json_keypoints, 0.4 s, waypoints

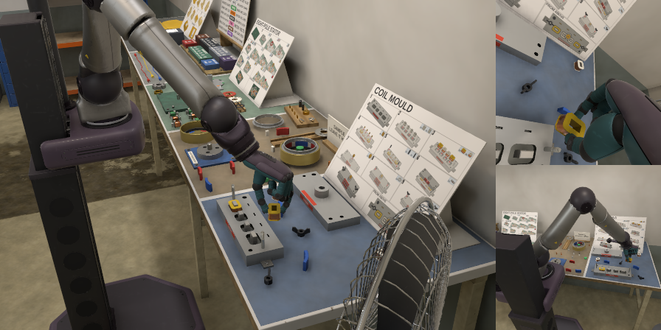R 370 -478 123, -8 -19 -98, 93 -38 -1, 12, tips 15 28 124, 16 64 125, 7 45 62, -10 43 56, -22 41 51. Base. Camera 46 -1335 706, 26 85 -46, 95 -32 -4
{"arm": {"points": [380.3, -455.0, 239.9, 355.4, -471.9, 122.7, 385.1, -484.0, 122.5], "thumb": [15.1, 27.6, 124.0], "index": [15.7, 64.3, 125.0], "middle": [6.9, 45.0, 62.4], "ring": [-10.0, 43.3, 55.7], "little": [-21.7, 41.4, 51.3]}, "base": [0.0, 0.0, 0.000]}

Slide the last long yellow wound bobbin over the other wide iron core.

{"arm": {"points": [328.7, -424.7, 233.2, 319.3, -448.3, 115.5, 339.3, -448.6, 115.7], "thumb": [16.1, 41.9, 120.3], "index": [16.6, 51.5, 121.1], "middle": [6.8, 45.2, 63.2], "ring": [-10.2, 43.6, 55.4], "little": [-21.1, 40.6, 52.4]}, "base": [0.0, 0.1, 0.000]}
